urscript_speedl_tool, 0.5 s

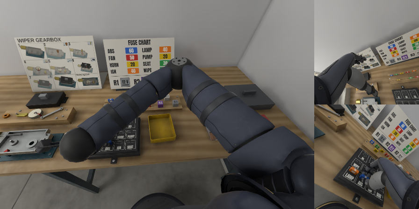R -195 450 220, 0 100 0, -11 0 99, 5, tips 15 36 124, 25 56 125, 6 55 125, -10 43 56, -22 42 51. L -240 -17 404, 0 100 0, 34 0 -94, 96, tips 15 12 123, 21 -106 124, 4 -106 125, -13 -107 122, -28 -104 102. Base. Head -20 47. Camera 505, 0 73 68, 100 0 0

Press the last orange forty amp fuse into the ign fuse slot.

speedl(in_tool([-0.089, 0.128, -0.041, 0.01, 0.00, 0.02]), a=5) # right
rq_move(192) # right
set_thumb([0.003, -0.021, 0.002]) # right
set_index([-0.002, 0.020, 0.002]) # right
set_middle([0.001, 0.024, 0.002]) # right
set_ring([0.000, -0.002, 0.006]) # right
set_little([0.001, -0.006, 0.010]) # right
speedl(in_tool([0.000, 0.000, 0.000, 0.00, 0.00, 0.00]), a=5) # left
rq_move(0) # left
set_thumb([0.000, 0.000, 0.000]) # left
set_index([0.000, 0.000, 0.000]) # left
set_middle([0.000, 0.000, 0.000]) # left
set_ring([0.000, 0.000, 0.000]) # left
set_little([0.000, 0.000, 0.000]) # left
set_base([0.000, 0.000, 0.000])
set_head([0.00, 0.00])
